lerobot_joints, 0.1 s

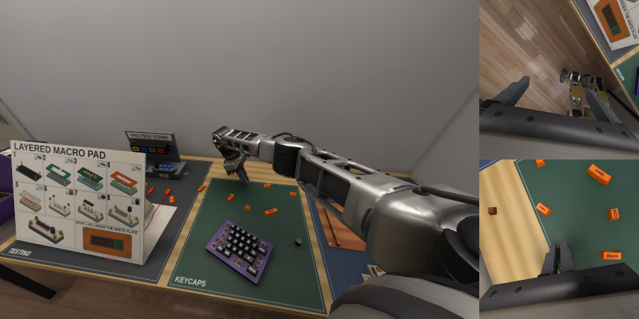R joints 74 18 -82 35 -113 103 154, 537 -299 844, -32 -30 -90, -67 74 0, 7. L joints 0 115 17 129 -60 87 -138, 296 313 1080, 0 0 -100, 0 -100 0, 110. Torso joints 411. Base. Head -29 36. Camera 116 -42 1301, 71 -39 -58, -48 -88 0
{"right_j1.pos": 74.0, "right_j2.pos": 18.4, "right_j3.pos": -81.7, "right_j4.pos": 34.6, "right_j5.pos": -112.7, "right_j6.pos": 102.6, "right_j7.pos": 153.8, "right_grip.pos": 6, "left_j1.pos": 0.1, "left_j2.pos": 114.9, "left_j3.pos": 16.7, "left_j4.pos": 128.6, "left_j5.pos": -60.4, "left_j6.pos": 86.7, "left_j7.pos": -138.5, "left_grip.pos": 100, "t1.pos": 411.3, "forward.pos": 0.0, "left.pos": 0.0, "turn_left.pos": 0.0, "pan.pos": -28.6, "tilt.pos": 35.6}

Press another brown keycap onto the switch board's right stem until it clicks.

{"right_j1.pos": 74.6, "right_j2.pos": 19.3, "right_j3.pos": -81.6, "right_j4.pos": 36.2, "right_j5.pos": -112.5, "right_j6.pos": 103.6, "right_j7.pos": 154.3, "right_grip.pos": 9, "left_j1.pos": 0.3, "left_j2.pos": 114.9, "left_j3.pos": 16.7, "left_j4.pos": 128.6, "left_j5.pos": -60.4, "left_j6.pos": 86.8, "left_j7.pos": -138.5, "left_grip.pos": 100, "t1.pos": 411.2, "forward.pos": 0.1, "left.pos": 0.0, "turn_left.pos": 0.0, "pan.pos": -28.5, "tilt.pos": 35.6}
